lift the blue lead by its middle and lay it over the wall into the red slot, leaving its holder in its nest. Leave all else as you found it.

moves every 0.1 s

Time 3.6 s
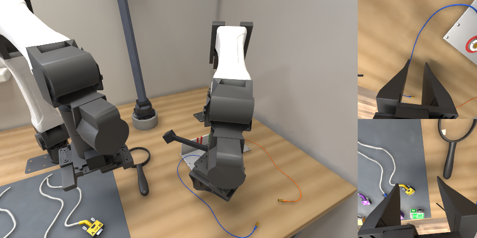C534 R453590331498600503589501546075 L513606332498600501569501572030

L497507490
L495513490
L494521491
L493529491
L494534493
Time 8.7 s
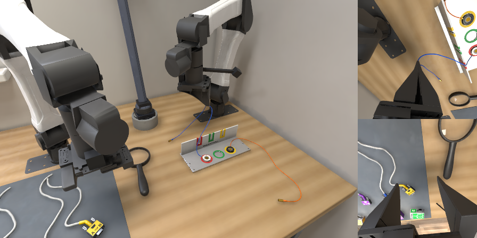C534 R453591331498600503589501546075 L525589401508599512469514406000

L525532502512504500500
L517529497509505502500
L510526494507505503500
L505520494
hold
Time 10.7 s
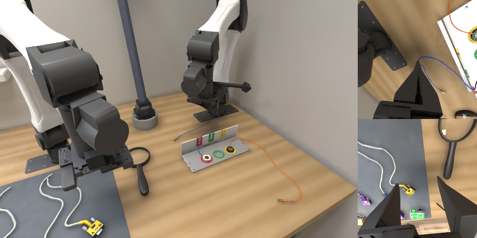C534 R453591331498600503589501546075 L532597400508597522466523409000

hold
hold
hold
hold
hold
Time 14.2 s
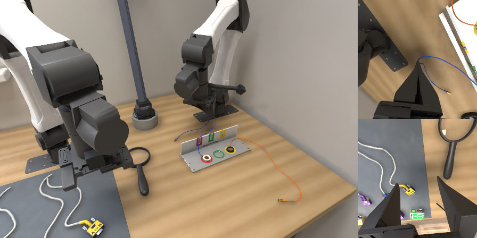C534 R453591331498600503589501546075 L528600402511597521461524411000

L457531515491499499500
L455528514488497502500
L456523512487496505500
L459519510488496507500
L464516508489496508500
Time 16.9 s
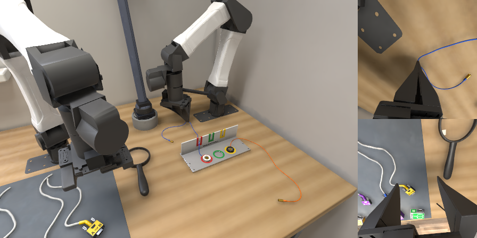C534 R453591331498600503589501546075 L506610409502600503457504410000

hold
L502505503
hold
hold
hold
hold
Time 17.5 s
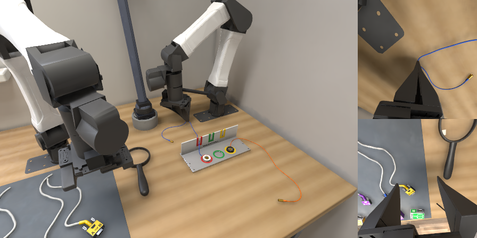C534 R453591331498600503589501546075 L505610410503600503457504410000

L502504501499499499530
hold
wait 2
L502501500
L503489499
L504473498
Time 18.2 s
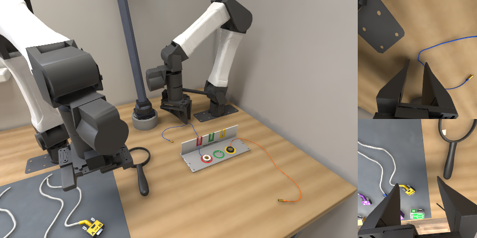C534 R453591331498600503589501546075 L506610410503600503458504409030

L505454494
L504437489499500500500
L507432485
L515438484
L520455490
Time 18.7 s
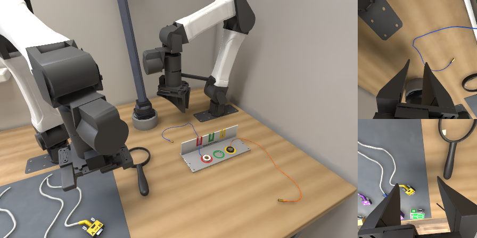C534 R453591331498600503589501546075 L504593406499600502460501408030

hold
hold
hold
hold
L502493497
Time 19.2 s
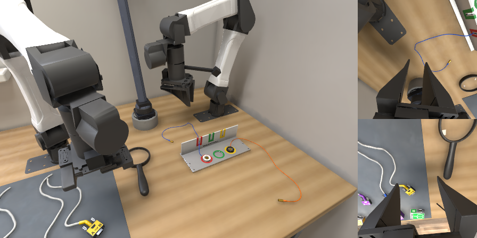C534 R453591331498600503589501546075 L509588405504600504459506409030

L501493497499501501500
hold
hold
hold
hold
hold
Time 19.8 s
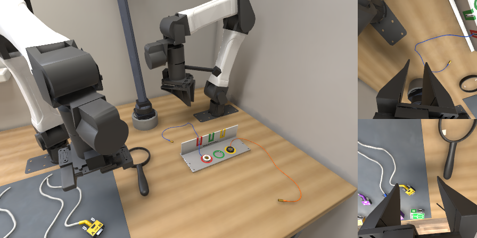C534 R453591331498600503589501546075 L509588405505600505459506409030

hold
hold
hold
hold
hold
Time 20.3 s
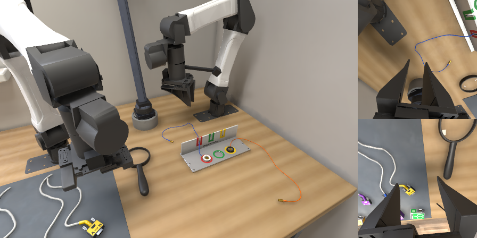C534 R453591331498600503589501546075 L509588405505600505459506409030

done
